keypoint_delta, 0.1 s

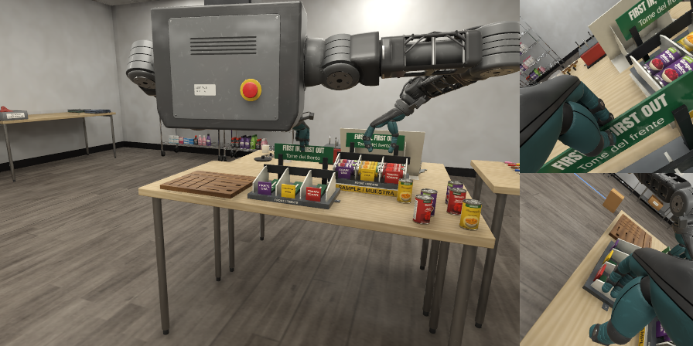R 407 195 1146, 0 100 0, -94 0 35, 49, tips 15 15 124, 21 79 126, 4 79 125, -13 79 122. L 187 248 1455, 6 99 9, -40 11 -91, 0, tips 15 -40 123, 24 -53 126, 5 -53 125, -10 -44 56. Base. Camera 431, 0 24 97, 100 0 0

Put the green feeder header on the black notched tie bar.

R500500500504500498496500501t500500500i500500500m500500500r500500500 L500501500499501499499501499t500502500i500498500m501498500r500500500
